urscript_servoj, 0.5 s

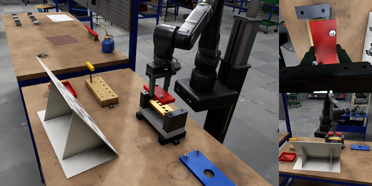R joints -39 32 76 0 72 -60, 501 270 186, 0 0 -100, 99 15 0, 56. Torso joints 457. Base. Camera 881 934 624, -35 -78 -51, -93 37 6
servoj([-0.6754, 0.5554, 1.3298, -0.0017, 1.2552, -1.0467])
rq_move(125)
set_torso([0.457])
set_base([0.000, 0.000, 0.0000])

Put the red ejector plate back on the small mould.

servoj([-0.7027, 0.5523, 1.4541, 0.0001, 1.1375, -1.0196])
rq_move(149)
set_base([0.000, 0.000, 0.0001])
